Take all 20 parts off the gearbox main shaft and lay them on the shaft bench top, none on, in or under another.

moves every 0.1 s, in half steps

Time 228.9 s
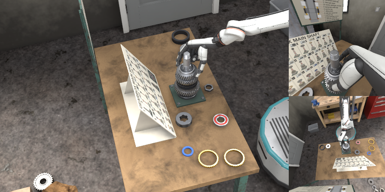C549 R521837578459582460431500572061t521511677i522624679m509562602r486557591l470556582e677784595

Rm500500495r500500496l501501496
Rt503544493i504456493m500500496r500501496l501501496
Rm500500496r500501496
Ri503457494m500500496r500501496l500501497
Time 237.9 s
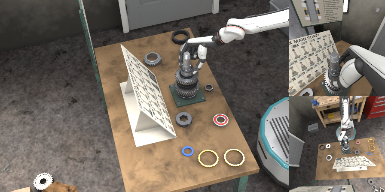C549 R521835578459582460430500572032t521528676i520601678m509561593r486558583l470558575e677784595

R504464500
R504432500
R504400500m500502498r500502499l500501499
R504384500
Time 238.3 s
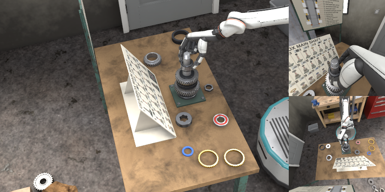C549 R521823578459582460430500572033t521528676i520601678m509563590r486559580l469559573e676784595

R504380500
R503390503r499502499
R502408510500498500500
R502434530500494500500
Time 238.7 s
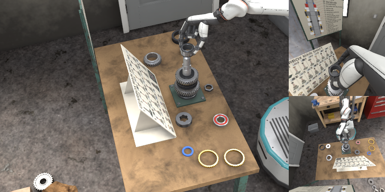C549 R521801579459582460430500572034t521528676i520601678m509564589r485561580l469560572e671786594

R502464556498492501500
R502502571498488501500
R503536577499484503500
R504568570499482503500
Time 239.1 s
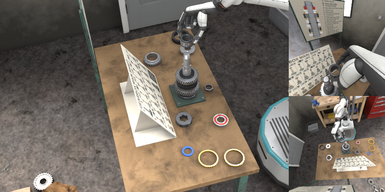C549 R521801593463582457424500565034t521528676i520601678m509564589r485561580l469560572e670786598

R503586553498480501500
R501600543500480500500
R502600534501480502500
R502600530501478502500
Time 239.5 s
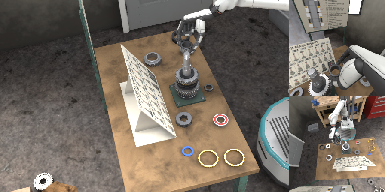C549 R522821602470582451414500552034t521528676i520601678m509564589r485561580l469560572e672785602

R502604530500478500500
R501606528498478501500
R500604526498480501500
R500604524500482500500
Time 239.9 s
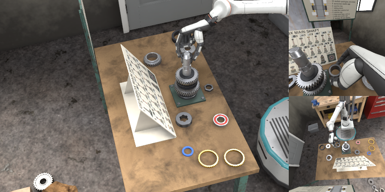C549 R522845608479582446407500537034t521528676i520601678m509564589r485561580l469560572e667787606

R502604519500484500500
R503596512500488500500
R501588508500494500500
R501566502
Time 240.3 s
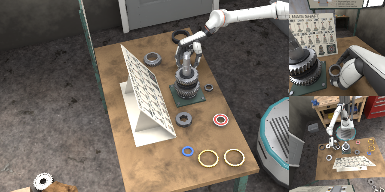C549 R522867611484582445404500528034t521528676i520601678m509564589r485561580l469560572e660791610

R502540499500500500500
R502516499
hold
hold
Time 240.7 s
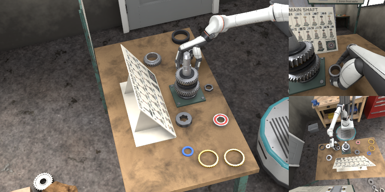C549 R522873611484582445404500527034t521528676i520601678m509564589r485561580l469560572e658792611

R503496501
hold
Rt501516497i503483496
R502496499t500499500i500499500
R502494499i500501500
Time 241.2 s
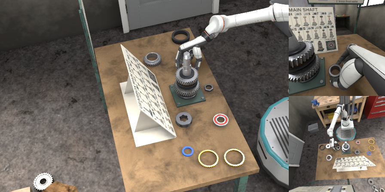C549 R522873611484582445404500528035t520526676i520602678m509564589r485561580l469560572e659792610

Rt501499500i500502500
R502484499t501499500i500502500
R503466497t500498500i500502500
R508438488501506502500t500497500i500503500
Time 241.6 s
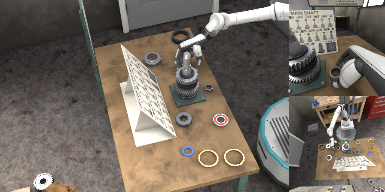C549 R522868610484582445404500528039t521524676i520605678m509564589r485561580l469560572e660791610

R516416476500518500500t500499500i500503500m500499504r500499502l500499502
R522408464500526500500t501501500i501502500m500499508r500500505l501496504
R523416462502530499500m500499508r500498505l500498506
R522432460502530499500t500502500m499500509r500497509l502497505
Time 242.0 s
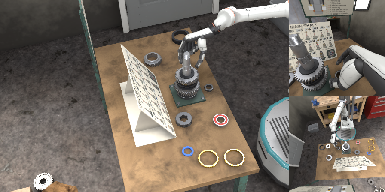C549 R525850603473582449412500547040t522524676i521607678m509563597r485559585l469557577e672785603

R520438456502530499500m499499508l501499507
R520442456501528497500m500499506r500501505l501499506
R515446450499528498500m500500503r500500503l500501504
R506454439500528500500m500500502r500500503l501500502
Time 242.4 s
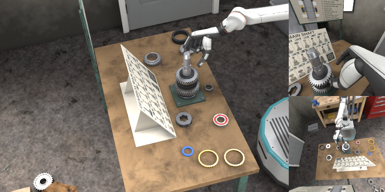C549 R528838593462581456424500565039t521525676i521608678m509562604r486558592l469556584e683782598

R492470431502524499500r500499502
R473494433502514499500
R464516442
R471522463
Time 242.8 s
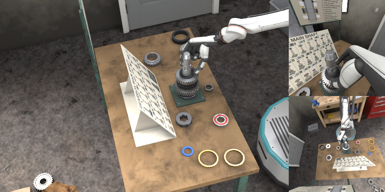C549 R523837580459582460430500572039t521525676i521608678m509562605r486558593l470555585e679783595

R483514481498500501500
R495504493
hold
R503500501500500500500
hold
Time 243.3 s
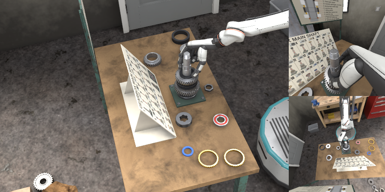C549 R521838578459582460430500572039t521525676i521608678m509562605r486558593l470555585e677784595

hold
hold
Rt500502500i500498500
Rt500508500i500493500
Rt500512500i500488500
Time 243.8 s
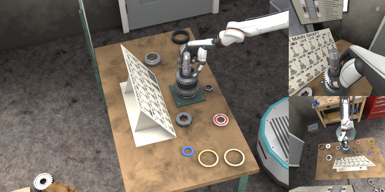C549 R521839578459582460430500572033t521529677i521604678m509562605r486558593l470555585e676784595

Rt500512500i500488500
Rt500502500i500497500
Rt501514497i502485496m500500497r500500498l500501498
Rt502527493i504473492m500500495r500500496l501500496
Rt502534490i504466489r500500496l501501496
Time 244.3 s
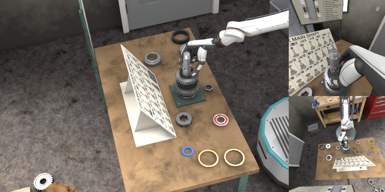C549 R521838578459582460430500572027t522533677i522600678m509562602r486558591l470556583e677784595

Ri504466489m500500495r500500496l501501496
Rm500500496r500500496l501501496
Rm500500496r500501496
Rm500500496r500501496l500501497
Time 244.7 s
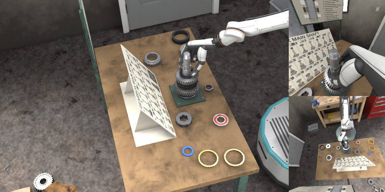C549 R521838578459582460430500572027t522533677i521600678m509562597r486558586l470557578e677784595

Rm500500496r500501496l500501497
Rm500500496r500501496l500501497
Rm500501496r500501497l500501497
hold
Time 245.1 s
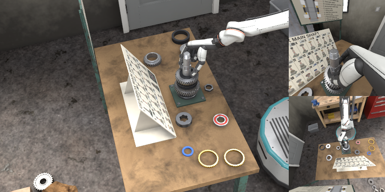C549 R521838578459582460430500572027t522533677i521600678m509562592r486559581l469558574e677784595

Rm500502498r499502498l500501498
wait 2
R502496499
R502494499
R502490499
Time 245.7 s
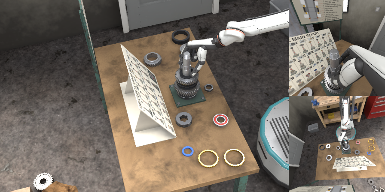C549 R521838578459582460430500572028t522533677i521600678m509564590r486561580l469559572e676784595

R503486501
R503482501
R503476501
R503464501
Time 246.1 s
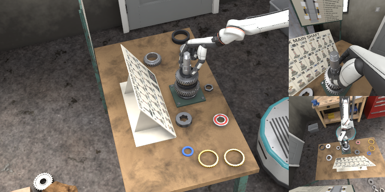C549 R521836578459582460430500572028t522533677i521600678m509564590r486561580l469559572e677784595

R503448501
R503418501
R503398501t502529491i505471490m500500499r500501499
R505370502
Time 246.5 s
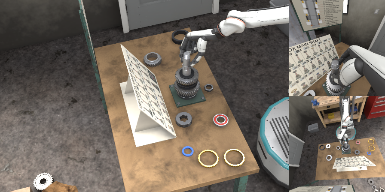C549 R521821578459582460431500572014t519542675i522590676m509564589r486561580l469559572e676784595

R504378500t506528491i505471490
R508386494t507529491
R513418484500500500500t503517495i502483495
R517474458500502500500t499483505i497518506m500498512r500497510l501497509
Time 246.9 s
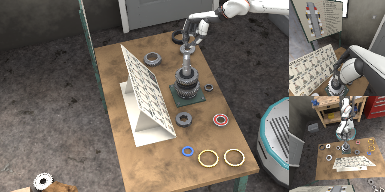C549 R523798577458582460431500572000t522558671i525574672m509564588r486561579l469559572e671785594

R523508438500504500500i497518506
R520514454t499484504m500499510r500498508
R509504485i499505501r500500503
R503502501499500498500m500500503r500500503l500500502
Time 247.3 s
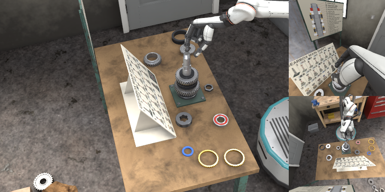C549 R526799568457582462432499574014t521541676i522592678m509562601r486558589l469556581e674785592

R501502502m500500503r500500503l500500502
Rm500500503r500500503l500500502
Rm500500503r500499502l501500502
R503498501t500496500i499504500r500499502
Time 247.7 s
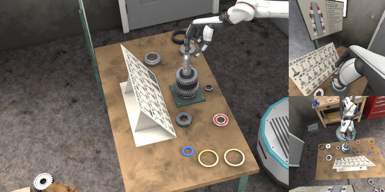C549 R526799568458582461432500574015t521540676i522593678m509561605r486557593l469556584e673785592

Rt500490500i499510500l501499501
Rt500485500i499514500
Rt500488500i500512500
hold
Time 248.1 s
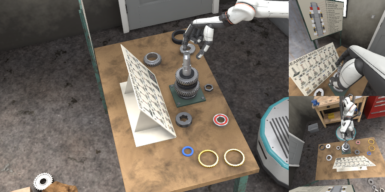C549 R526799568458582461432500574038t521526676i521607678m509562605r486557594l470555584e673785592

hold
hold
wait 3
R502504519
R500512539
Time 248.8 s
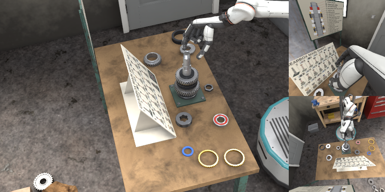C549 R526799569458582461432500574039t521524676i521609678m509562605r486557594l470555584e674785592

R499516557
R500522561500498500500
R505548552
R507574536500498500500
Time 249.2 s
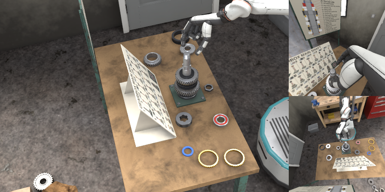C549 R525806581458582461431500573039t521524676i521609678m509562605r486557594l470555584e677784595

R502592514500498500500
R495596498
R487588484
R480568480501500502500
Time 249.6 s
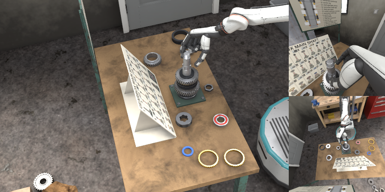C549 R524826581459582460431501572039t521524676i521609678m509562605r486557594l470555584e679783595

R484546483
R490528487500500500500
R495510493
hold
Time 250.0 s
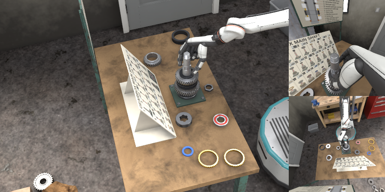C549 R521834578459582460430500572039t521524676i521609678m509562605r486557594l470555584e676784595

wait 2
R503498501
hold
R503504501
R503512501
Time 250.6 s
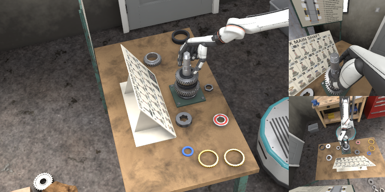C549 R521834578459582460430500572039t521524676i521609678m509562605r486557594l470555584e676784595

R501518502
R501520502
R503518501
hold
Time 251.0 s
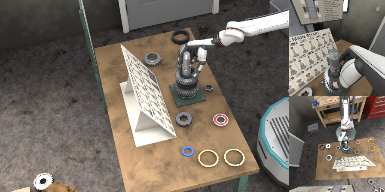C549 R521839578459582460430500572039t521524676i521609678m509562605r486557594l470555584e676784595

hold
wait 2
Rt500506500i500494500
Rt500512500i500489500
Rt500512500i500488500
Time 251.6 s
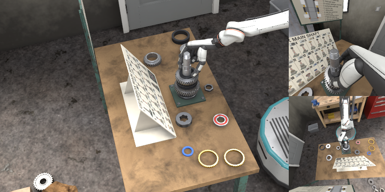C549 R521839578459582460430500572031t521530676i521603678m509562605r486557594l470555584e676784595

Rt500511500i500489500
Rt501509498i502489497m500500498r500500498l500501499
Rt502522494i503476493m500500495r500500496l501501497
Rt502528492i504471491r500500496l501501496
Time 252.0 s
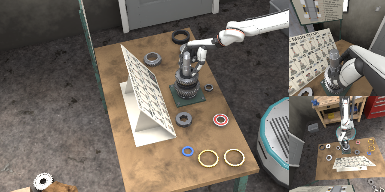C549 R521838578459582460430500572026t522533677i522599678m509562602r486557591l470556582e676784595

Rt502532491i504468490m500500495r500500496l501501496
Rt503534490i505466489m500500495r500500496l501501496
Rr500500496
Rm500500496r500501496l500501497
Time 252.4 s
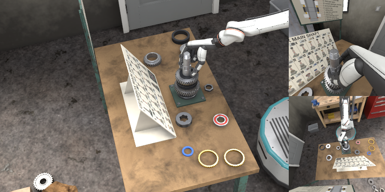C549 R521838578459582460430500572026t522533677i523599678m509562596r486557586l470557578e676784595

Rm500500496r500501496l500500497
Rm500500496r500501496l500501497
Rm500501496r499501496l500501497
hold
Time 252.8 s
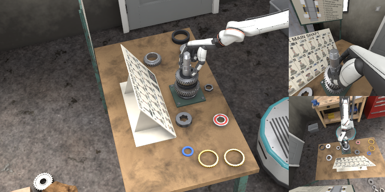C549 R521838578459582460430500572026t522534677i523599678m509562592r486558582l470558574e676784595

Rm500502498r499502498l500501498
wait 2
R500496500m500500499r500502499
R500492500
R502490499
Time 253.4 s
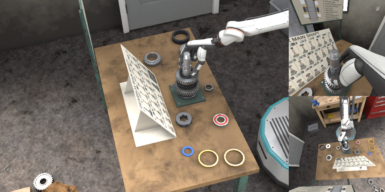C549 R521838578459582460430500572027t521534677i523599678m509564589r486561580l469559572e676784595

R502486499
R502482499
R503480501
R503480501
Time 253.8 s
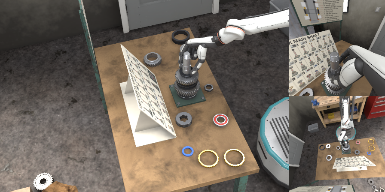C549 R521835578459582460430500572027t520534677i523599678m509564589r486561580l469559572e676784595

R503478501
R502472499
R502464499
R503454501
